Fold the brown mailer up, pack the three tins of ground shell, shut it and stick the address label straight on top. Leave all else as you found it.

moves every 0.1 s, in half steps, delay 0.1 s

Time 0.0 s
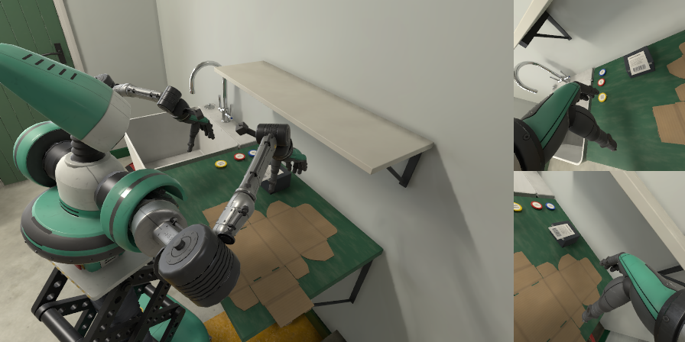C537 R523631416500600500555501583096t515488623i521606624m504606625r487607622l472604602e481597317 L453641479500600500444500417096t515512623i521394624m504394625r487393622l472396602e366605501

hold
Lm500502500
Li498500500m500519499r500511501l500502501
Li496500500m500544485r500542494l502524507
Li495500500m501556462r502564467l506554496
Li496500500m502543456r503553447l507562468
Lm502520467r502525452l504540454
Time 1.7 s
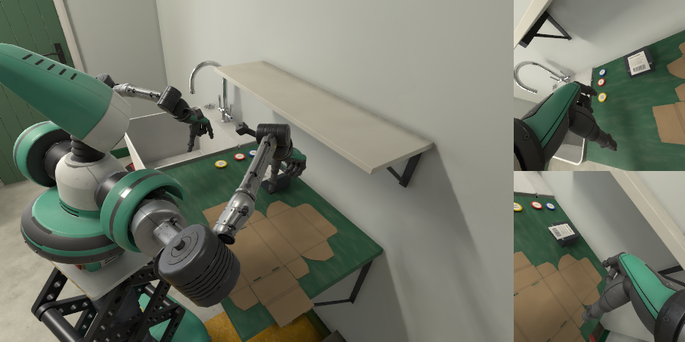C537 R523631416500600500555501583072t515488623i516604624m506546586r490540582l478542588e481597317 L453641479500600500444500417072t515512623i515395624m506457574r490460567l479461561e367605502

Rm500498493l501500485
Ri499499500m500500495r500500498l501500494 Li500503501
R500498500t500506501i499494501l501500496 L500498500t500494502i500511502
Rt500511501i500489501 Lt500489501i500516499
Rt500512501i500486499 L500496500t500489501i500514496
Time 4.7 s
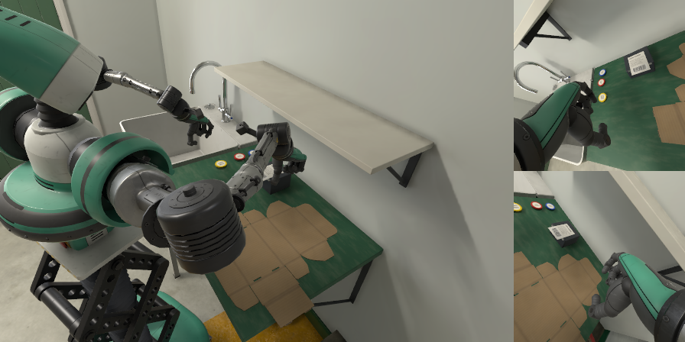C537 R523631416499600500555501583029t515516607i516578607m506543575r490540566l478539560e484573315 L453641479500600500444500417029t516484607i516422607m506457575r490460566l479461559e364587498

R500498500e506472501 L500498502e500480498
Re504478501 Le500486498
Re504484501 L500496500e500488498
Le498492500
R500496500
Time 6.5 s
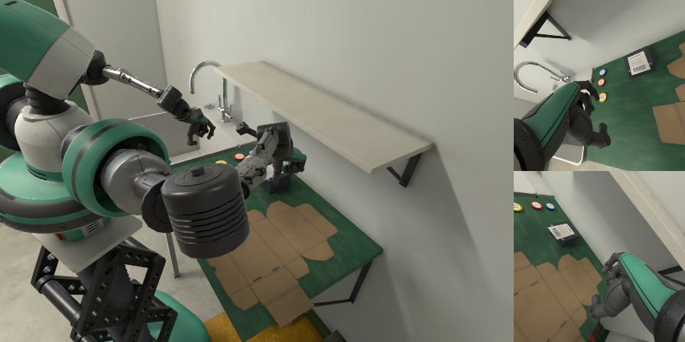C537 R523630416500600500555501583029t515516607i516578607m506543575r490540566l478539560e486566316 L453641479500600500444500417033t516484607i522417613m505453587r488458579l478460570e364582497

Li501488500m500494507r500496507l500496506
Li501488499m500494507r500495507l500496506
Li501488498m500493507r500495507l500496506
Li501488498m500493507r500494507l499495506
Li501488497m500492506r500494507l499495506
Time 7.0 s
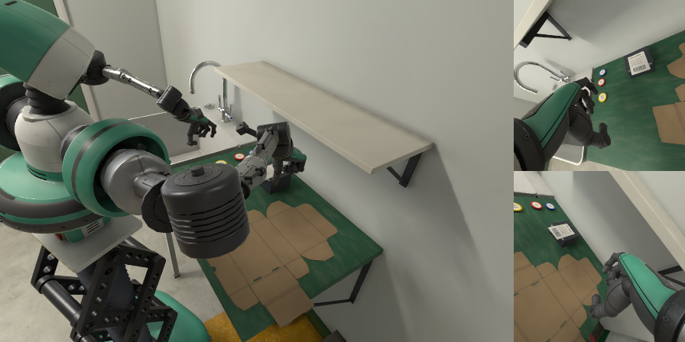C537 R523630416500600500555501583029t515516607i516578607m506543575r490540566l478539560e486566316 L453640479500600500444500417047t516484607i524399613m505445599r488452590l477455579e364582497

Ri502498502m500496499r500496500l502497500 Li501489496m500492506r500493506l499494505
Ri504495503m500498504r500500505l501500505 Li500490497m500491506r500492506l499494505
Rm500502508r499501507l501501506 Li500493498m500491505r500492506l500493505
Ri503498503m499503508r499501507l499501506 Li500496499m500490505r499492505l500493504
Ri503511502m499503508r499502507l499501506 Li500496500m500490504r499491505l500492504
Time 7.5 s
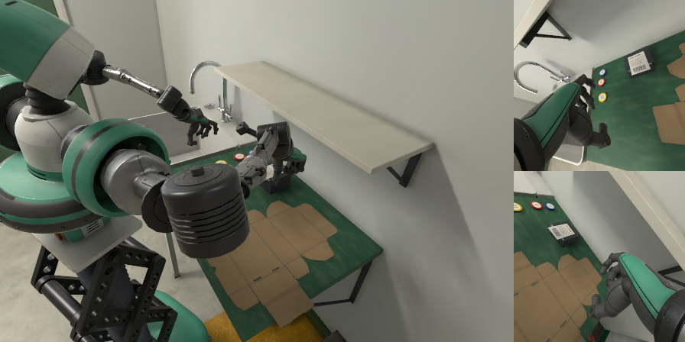C537 R523630416500600500555501583027t515516607i519574610m506541578r490539571l479538564e486566316 L453640479500600500444500417062t516484607i525382608m505432609r488441600l475446588e364582497

Ri502511502m499504508r499503507l499502506 Li500496500m500489504r499491505l499492504
Ri502511502m500504508r499503508l499502506 Lm500489503r500490504l499492503
Ri501511501m500505508r500504507l499503506 Li501496499m500489502r500490503l499492503
Ri501512500m500506507r500504507l499503506 Li501496499m500488502r500490503l499491502
Ri501512500m500506507r500505507l499504506 Li501496499m499488501r499489502l499491502
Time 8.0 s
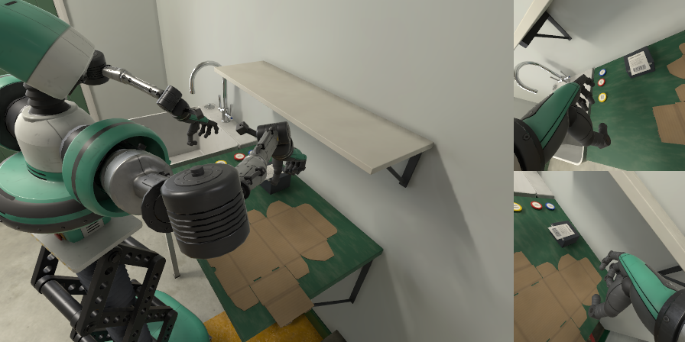C537 R523630416500600500555501583036t515516607i523587614m505548591r488543582l477540573e486566316 L453640479500600500444500417073t516484607i525377608m505415614r488427607l475434594e364582497

Ri501512499m500507507r500505507l500504506 Li500496499m499488501r499489502l498491502
Ri501512498m500507507r500506507l500505506 Li500496499m500488500r499489501l498491501
Ri501512497m500508507r500506507l500505506 Li500496498m500488499r499489501l498491500
Ri501512497m500508506r500507506l500506505 Li500496498m500488498r499488500l498490500
Ri500511497m500509506r500507506l500506505 Li500496498m500489498r499488499l498490499
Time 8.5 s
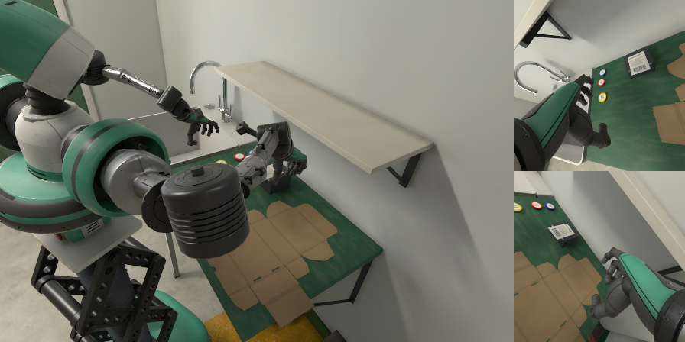C537 R523630416500600500555501583053t516516607i524609611m505559603r488552594l477548584e486566316 L453640479500600500444500417087t516484607i526369606m505395615r486408610l472419596e364582497

R500500502500498500500i500508498m500509505r500508506l499507505 Lm500491499r499488499l498490499
R501502506498494498500i500507498m500510505r499508506l499507505 Li500497498m500494500r499490499l498491498
R504504515496490498500i501505499m500510504r499509505l499507504 Li500496498m500495500r500493500l498493499
R507508521495484495500i501505499m500510504r499509505l499508504 Lm500496500r500494500l499495500
R508512529495480493500i501504499m500511503r500510504l499508504 Li501497498m500496500r500495500l499496500
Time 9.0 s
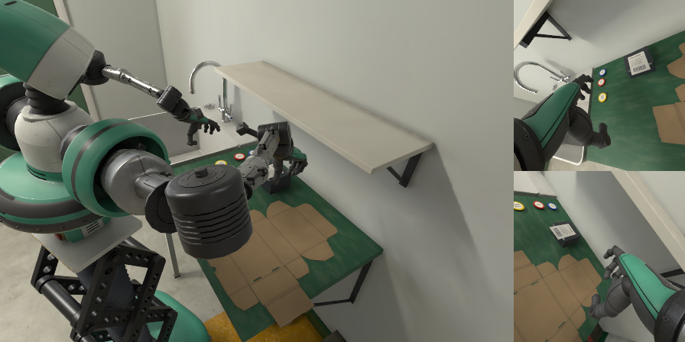C537 R523631418501600498551501586066t516516607i525621608m505574611r488564603l476558591e489568318 L453640479500600500444500417096t516484607i526363602m505383614r485392609l469405595e364582497

R508514535495476493500i500504499m500511503r500510504l499508503e539548527 Li501496497m500496501r500495500l500496500
R509518541493472493500i500504499m500511502r500510503l499509503 Li501496497m500496501r500496500l499496500
R508520547493466491500i500504499m500512502r499511503l499509502 Li500497497m500496500r500496500l499496500
R507526551493464491500i500504499m500512501r499511502l498509502 Li500498498m500495500r500496500l499497500
R505530555493462491500i500504499m500512500r499511501l498509501 Lm500495499r499496500l499496500
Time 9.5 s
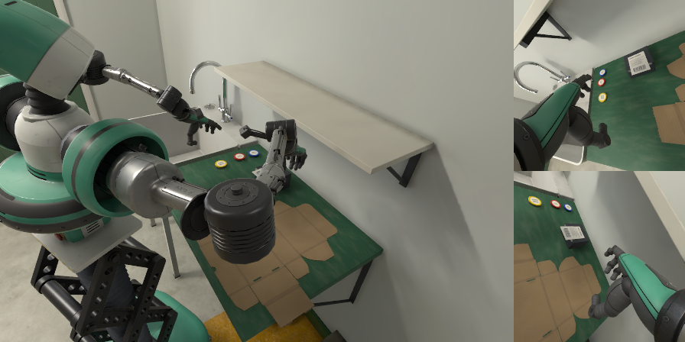C537 R526635428508599493528504596078t516516607i525628607m505591615r487580609l474572596e500583326 L453640479500600500444500417096t516484607i527358598m504376615r485385609l467398595e364582497

R501536557493462493500i500504498m499512500r499511501l498509501 Lm500496500r499496500
R496540560493460493500i500504498m499512499r499512500l498510500 Lm500496499r499496500l500496499
R492544560495460495500i500504498m500512498r499512499l498510499e520594567 Lm500496499r500496500l499496499
R486548559494458497500i500504498m500511498r499512499l498510499e509600570 Lm500496499r500496499l499496499
R481556556496458499500i501504498m500508499r500510499l498510498e499598572 Lm500496499r500496499l499497499
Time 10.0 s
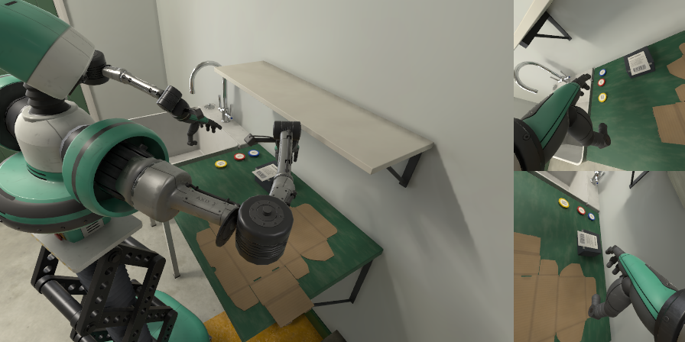C537 R526644441516598491498509600090t516516607i525634604m504608615r486597610l471585597e506601339 L453640479500600500444500417096t516484607i527357597m504370614r484379609l466393594e364582497

R472558557496458501500i501504498m500506500r500507500l498509498e489596573 Lm500496499r500496499l499497499
R465562552498460504500i501504497m500504501r500506500l499507499e480590574 Lm500496499r500496499l499496499
R455564549497460508500i500504496m500504501r500505500l499505500e471586571 Lm500496499r500496499l499497499
R450564544499460510500i500504496m500504500r500505500l499504500e463580568 Lm500496499r500496499l499497498
R446560541501462510500m500505500r500504500l499504500e459572565 Lm500496499r500496499l499496498
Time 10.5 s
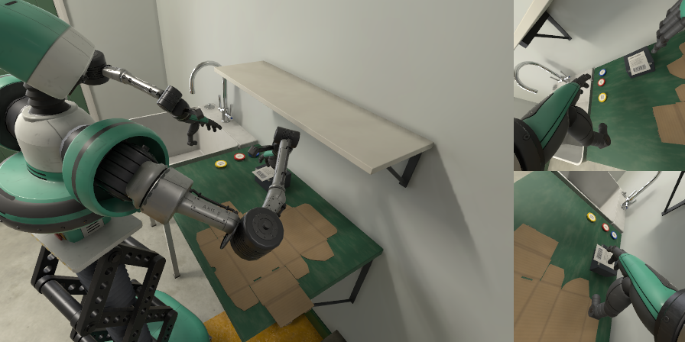C537 R519659455515599494462512592096t516516607i526640600m504619615r485609609l468598595e503625358 L453641479500600500444500417096t516484607i527357597m504363612r484373608l465387593e364582497

R443558535501464510500m500505500r499504500l499504500e456564559 Lm500496498r500496499
R442552531500466512500m500504500r499504500l499504500e455554553 Lm500496498r499496498l500497498
R442546525502470512500m500504500r499504500l499504499e456546547 Lm500495497r499496498l499496497
R447540521503474510500m500504500r500504500l499504499e459538537 Lr499496497
R454534516503478508500m500504499r500504500l499504499e466530532 Lm500496497r500496498
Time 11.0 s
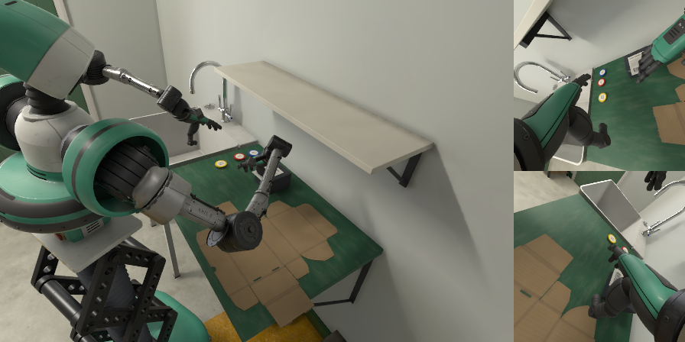C537 R503674465505600498433505574096t516516607i526643597m504627615r484616609l466605595e490642374 L453640479500600500444500417096t516484607i527357597m504355609r483365605l463381589e364582497

R462524513501484508500m500505499r500504500l500503499e473520525 Lm500496497r500496498l499497497
R473516509501488506500m500505499r500504500l500503499e480514518 Lr500497498
R485508504r500504500l499503499 Lm500497498r500496497
R494504501m500504499r500504499l499503499 Lm500497498r500496497
R500500500500500500500m500504499r500504499l499503499 Lm500497498r500497497
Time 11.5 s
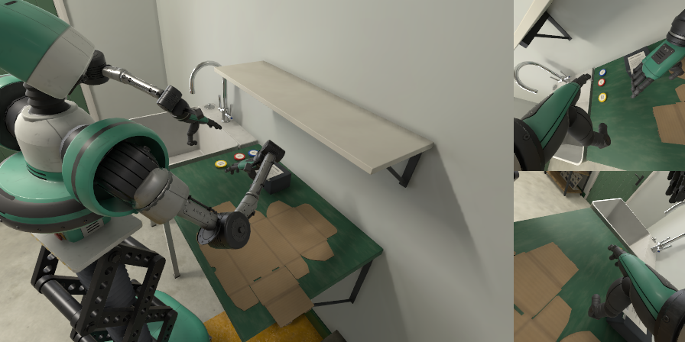C537 R495679467500600500425500566096t516516607i526643597m504634613r484622609l466610593e486645378 L453640479500600500444500417096t516484607i527357597m504350605r483360602l462377585e364582497

Rm500504498r500504499l499503499 Lm500497498r500497497
Rm500504498r500504499l499503499
Rm500504498r499504499l499503499
Rr499504498l499503498 Lm500499498
Rm500503499r499504498l499503498 L501504496500502500500m500498498
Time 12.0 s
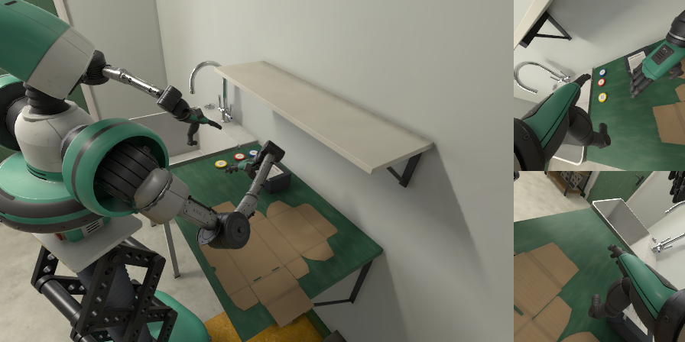C537 R495679467500600500425500566096t516516607i526643597m504640611r484630607l464616591e486645378 L453640479500600500444500417096t516484607i527357597m504346602r483355597l462377585e364582497

Rm500503499r500504498l499504497 L503510490500506500500m500499499e504518501
Rm500503498r500503499 L508516483500510500500m500501501e504528502
Rm500504498r500503499l500503498 L513522475500512498500e508538501
Rm500504498r500503498l499503498 L516526468501516496500m500501500e510544499
Rm500503498r500504498l499503498 L517530462499518496500m500500499e510554497
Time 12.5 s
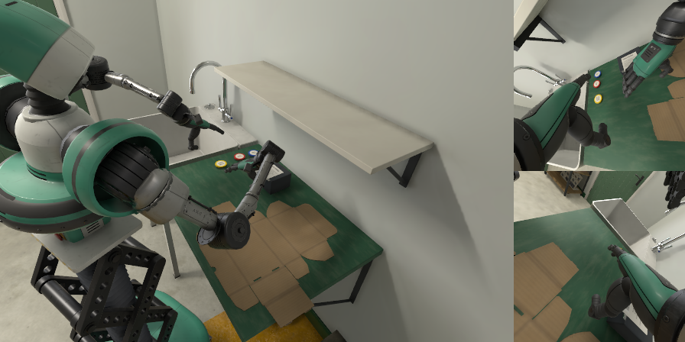C537 R495679467500600500425500566096t516516607i526643597m504646608r483635605l463621588e486646378 L455644475500600500439500421096t516484607i527357597m504347602r483355597l462377585e365587497

Rm500504497r500504498l499502498 L518536456499522496500m500500499e509568495
Rm500504496r500503498 L521536450499522492500m500500501e507576491
Rr499504497l499502497 L519538444499524490500m500500501e504584486
Rm500503497r499504496l499503496 L520536442497524490500e503590480
Rl499503496 L520532440498522488500e499596474
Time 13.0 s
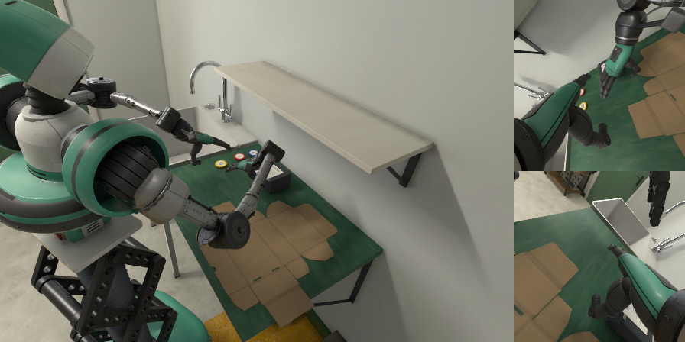C537 R495679467500600500425500566096t516516607i526643597m504652603r482642600l461623585e486645378 L461654461507600498423504436096t516484607i527357597m504347602r483355597l462377585e367609495

Rr500503497l499503496 L518528442498520486500e494600465
Rl500502498 L515524443498516484500e490602456
Rr500501499 L513522449500512484500e485602448
Rl500499500 L510520453500510482500e480600439
Rl500498502 L505516462502506484500e474596432
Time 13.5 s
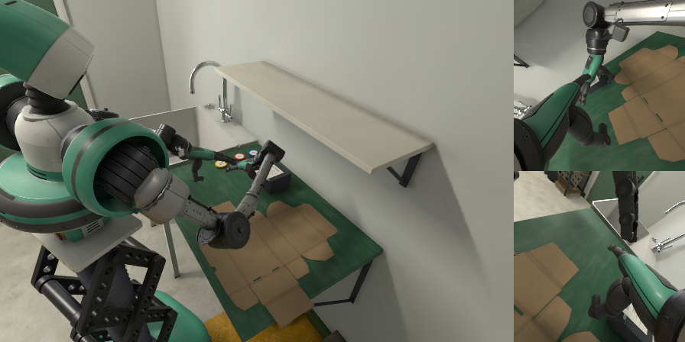C537 R495679467500600500425500566096t516516607i526643597m504653602r482645597l461626582e486645378 L465659449518598495417513446096t516484607i527357597m504347602r483355597l462377585e366629486

L500516470502502484500e469592425
L494516481504498486500e466584419
L487518488503494490500e463576413
L482520496505490493500e461564410
L475524503506488497500e459556408
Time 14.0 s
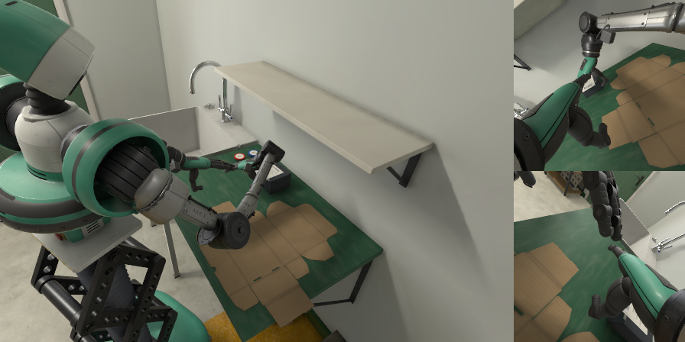C537 R495679467500600500425500566096t516516607i526643597m504653602r482645597l461624584e486646378 L464663444529596497419523446096t516484607i527357597m504347602r483355597l462377585e358651467

L471526508508486501500e459546410
L466528512508484503500e461536412
L462530515507484505500e460526416
L460532515507486507500e464520421
L460530515509488509500e467514429
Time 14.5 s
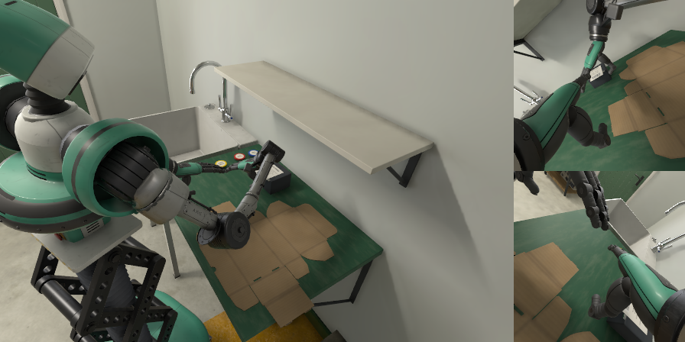C537 R495679467500600500425500566096t516516607i526643597m504653602r482645597l461624584e486645378 L456670447528596507426526437096t516484607i527357597m504347602r483355597l462377585e347662445

L460528513509488511500e472508438
L462524511507490511500e477504445
L467522508505492511500e480502453
L473518507505494509500e484500466
L481512504503494506500e491498477
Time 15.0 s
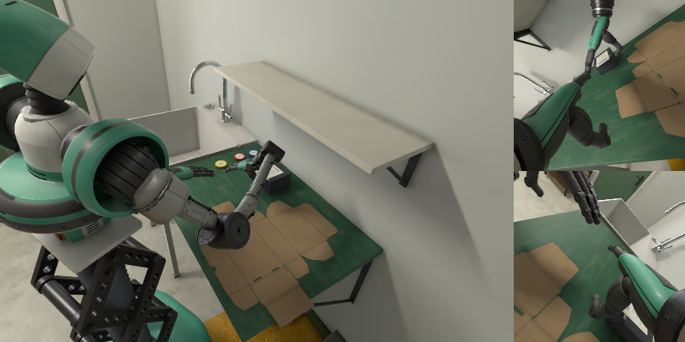C537 R495679467500600500425500566096t516516607i526643597m504653602r482645597l461624584e486645378 L446676450518597514430523433096t516484607i527357597m504347602r483355597l462377585e340664430

L490506503e496500485
hold
hold
hold
hold
hold
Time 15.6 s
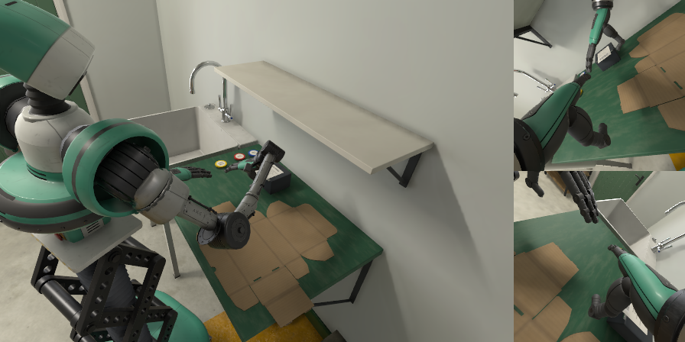C537 R495679467500600500425500566096t516516607i526643597m504653602r482645597l461624584e486646378 L444678451516597516431522431096t516484607i527357597m504347602r483355597l462377585e339664426

B499499496
B497496485
B493492469
B489488452
B486485439
B484482430
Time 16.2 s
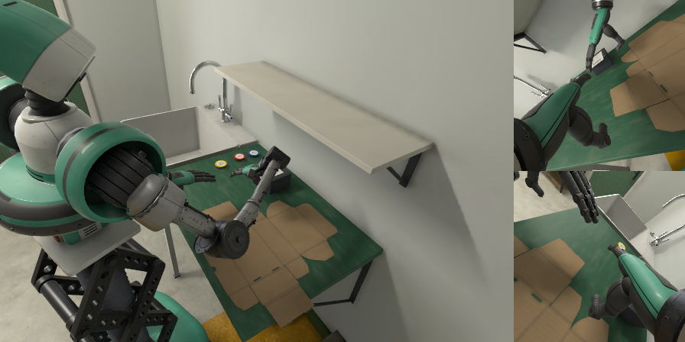C537 R501679456500600499430501572096t516516607i526643597m504653602r482645597l461624584e485645367 L450678444517598514426522437096t516484607i527357597m504347602r483355597l462377585e342664426

B483481427
B484482427
B485484431
B487486440
B489488453
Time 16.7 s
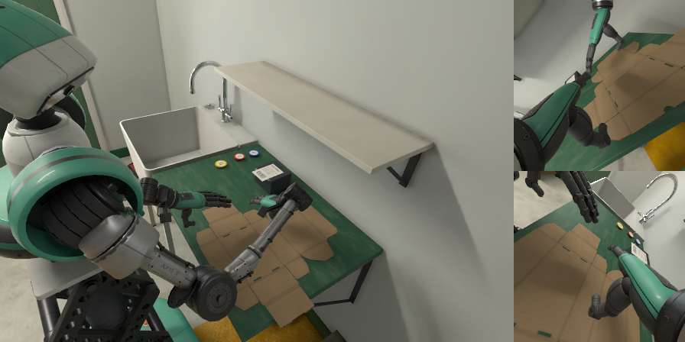C537 R517679410500600500452500588096t516516607i526643597m504653602r482645597l461624584e476646327 L464678412520597509412522459096t516484607i527357597m504347602r483355597l462377585e356664425

B493492469
hold
R499500504
hold
hold
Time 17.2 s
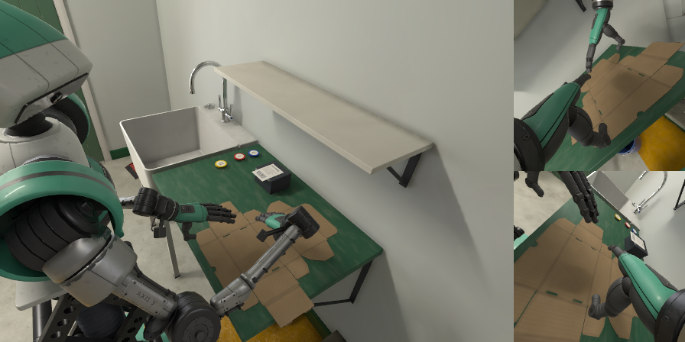C537 R518679397500600500459500591096t516516607i526643597m504653602r482645597l461624584e473646320 L466678403521597508409522466096t516484607i527357597m504347602r483355597l462377585e359664424

hold
hold
hold
hold
hold
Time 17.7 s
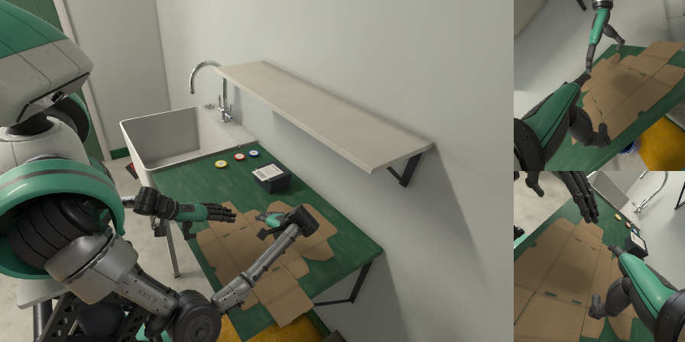C537 R518679397500600500459500591096t516516607i526643597m504653602r482645597l461624584e473646320 L466678403521597508409522466096t516484607i527357597m504347602r483355597l462377585e359664424

R491550509496488498500 L509544507484512502500e495496540
R484598518491480495500 L517586512469522504500e488492565
R481614522485482492500 L512600514471518502500
R485592522483492490500 L503584508484510500500
R490570513487498492500 L494568499
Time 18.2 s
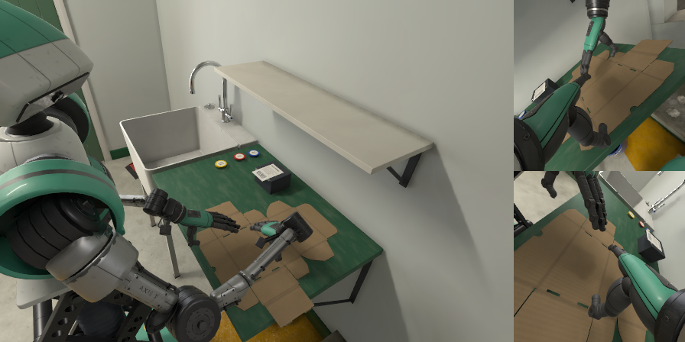C537 R516694400503600494450507586096t516516607i526643597m504653602r482645597l461624584e472647324 L468691404519598492405516472096t516484607i527357597m504347602r483355597l462377585e357663432

R496554503 L493554495498502500500
R500540500498500498500 L497540496496502501500
R498536498m499498503 L502530500
R496530499m499495507 L505518505496502501500
Ri501500501m498495507r500499502 L503508504
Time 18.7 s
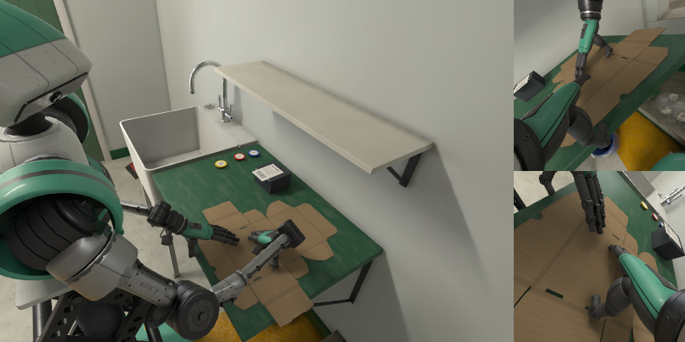C537 R516705401506599491450511586096t516516607i526644596m505657597r482645596l461624584e471648328 L467703403518598488404515475096t516484607i527357597m504347602r483355597l462377585e355662434

Rm498493509r500498503
Ri501499502m498490511r501497504
Ri501499500m497490512
Ri501503495m497490512 L507508509
Rm497489512r500499500 L516510514
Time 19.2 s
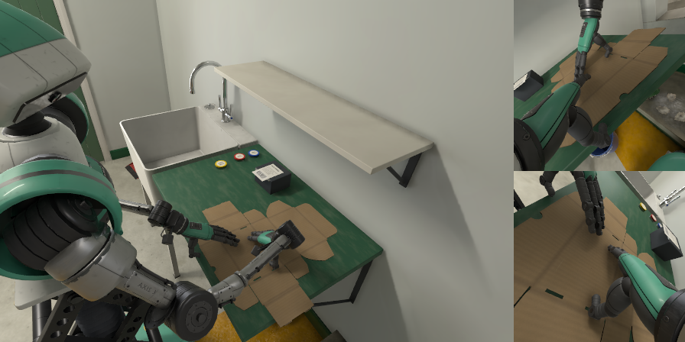C537 R516705402507600493450510586096t516516607i527643598m505656598r482644599l461624584e471648327 L467703403518597486404514475096t516484607i527357597m504347602r483355597l462377585e355662434

L522512519
Ri500504495m500502497r500502497 L523512521
Ri500503496r500503496 L520504519502500498500
Ri500502497m501500499r500502498 L514492514503500494500
Ri500499501m501497503r500500501 L511480509504502486500
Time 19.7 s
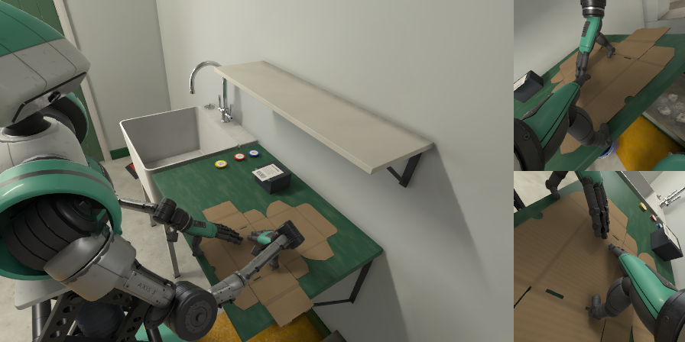C537 R515705401507599492450511586096t515516607i528647593m504658596r482645596l461624584e471648327 L470703406517597486404513475096t519485607i527357597m504347602r483355597l462377585e358662435

Ri499497503m502493509r500497504 L509470505505502480500
Ri499497504m503491511r500496505 L509466505507502475500
L509466507512502469500
R496528498 L513464510515500466500
L511468507514500468500e470498482
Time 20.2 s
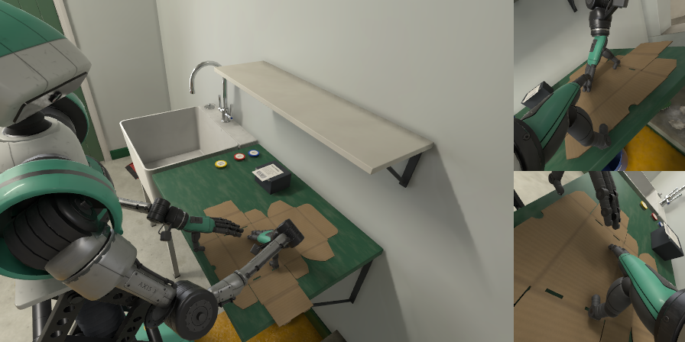C537 R516705402507599491450511586096t516515607i527645596m504658596r482645597l461624584e471648328 L472696407537593493409534478096t516484607i527357597m504347602r483355597l462377585e351662434

L517468510516498472500e482500482
L524468515517498478500e496502481
L538470521516496488500e519506490
L547478528512496500500e543508508
L556488533509502511500e565506531
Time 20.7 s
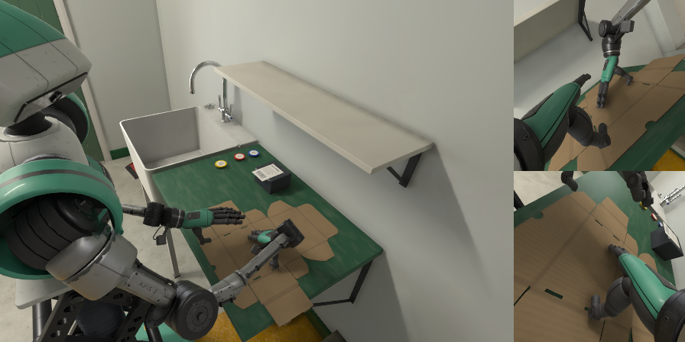C537 R516705402507599492450511586096t516515607i527644596m504657596r482645598l461624584e471648328 L478687411554584506418554482096t516484607i527357597m504347602r483355597l462377585e353662431

L560498536505508521500e578498552
L562512536501512524500
L560530536497512524500
L552542531497510520500
L541546523498504514500
